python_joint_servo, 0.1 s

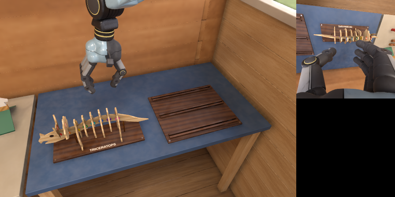R joints -14 44 26 80 -10 55 -60, 735 433 312, -3 18 -98, -12 98 18, 57, tips 0 -41 176, 30 38 178, 0 39 178, -30 38 178. Torso joints 594. Camera 125 372 778, 72 -13 -68, -18 -98 -1
arm.servo_j([-0.238, 0.776, 0.447, 1.388, -0.169, 0.959, -1.045])
arm.gripper.move(0.057)
arm.move_thumb(0.000, -0.041, 0.176)
arm.move_index(0.030, 0.038, 0.178)
arm.move_middle(0.000, 0.039, 0.178)
arm.move_ring(-0.030, 0.038, 0.178)
torso.move(0.594)

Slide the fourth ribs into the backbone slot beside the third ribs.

arm.servo_j([-0.238, 0.772, 0.449, 1.378, -0.167, 0.975, -1.045])
arm.gripper.move(0.060)
arm.move_thumb(0.000, -0.043, 0.176)
arm.move_index(0.030, 0.040, 0.178)
arm.move_middle(0.000, 0.040, 0.178)
arm.move_ring(-0.030, 0.040, 0.178)
